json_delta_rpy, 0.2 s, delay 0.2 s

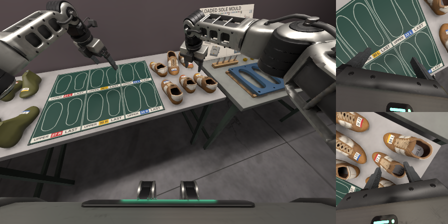R 650 -129 127, 29 -19 -94, -55 -84 0, 62. L 633 306 154, 26 -13 -96, -43 -90 0, 110. Base. Head 0 53. Camera 114 0 447, 61 0 -80, 0 -100 0

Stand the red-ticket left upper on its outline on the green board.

{"right": {"position": {"x": 5.0, "y": 4.7, "z": -7.2}, "rotation": {"roll": -0.1, "pitch": 0.0, "yaw": 14.1}}}
